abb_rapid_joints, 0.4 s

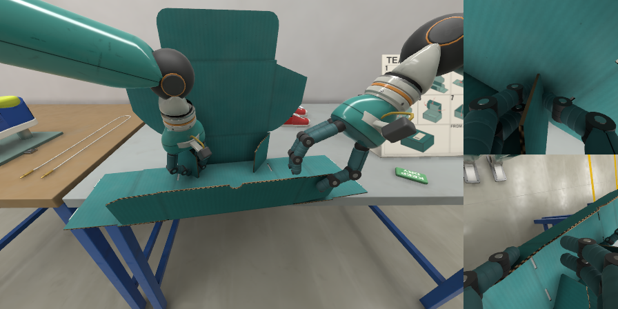R joints 50 53 -41 96 95 -76 -42, 443 -141 868, -9 56 -82, 18 82 54, 47, tips 0 -33 146, 12 30 146, -12 31 147. L joints 81 37 -86 82 66 -67 20, 548 104 800, 27 4 -96, -63 76 -15, 0, tips 0 8 143, 12 -8 144, -12 -5 145. Torso joints 482. Base. Head 0 32. Camera 196 0 1060, 85 0 -52, 0 -100 0
T_ROB_R: MoveAbsJ [49.7,53.0,-41.1,95.5,95.2,-76.0,-41.7], vmax, fine, tool0;
T_ROB_R: g_MoveTo 46.7;
T_ROB_R: Set_thumb [0.0,-33.4,146.0];
T_ROB_R: Set_index [11.5,30.2,146.1];
T_ROB_R: Set_middle [-11.5,30.6,146.7];
T_ROB_L: MoveAbsJ [81.1,37.0,-85.9,82.0,65.6,-66.5,19.6], vmax, fine, tool0;
T_ROB_L: g_MoveTo 0.0;
T_ROB_L: Set_thumb [0.0,8.5,143.1];
T_ROB_L: Set_index [11.5,-8.0,144.5];
T_ROB_L: Set_middle [-11.5,-5.0,144.7];
Set_torso [481.7];
Set_base [0.0,0.0,0.0];
Set_head [0.0,31.6];

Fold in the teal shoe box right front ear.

T_ROB_R: MoveAbsJ [37.9,61.1,-31.3,104.0,98.9,-64.7,-37.9], vmax, fine, tool0;
T_ROB_R: g_MoveTo 49.3;
T_ROB_R: Set_thumb [0.0,-35.4,146.0];
T_ROB_R: Set_index [11.5,30.6,146.1];
T_ROB_R: Set_middle [-11.5,31.2,146.5];
T_ROB_L: MoveAbsJ [80.4,36.0,-86.5,80.9,65.2,-65.7,19.1], vmax, fine, tool0;
T_ROB_L: g_MoveTo 0.4;
T_ROB_L: Set_thumb [0.0,-0.2,140.3];
T_ROB_L: Set_index [11.5,-0.5,143.1];
T_ROB_L: Set_middle [-11.5,-0.3,142.7];
Set_torso [480.6];
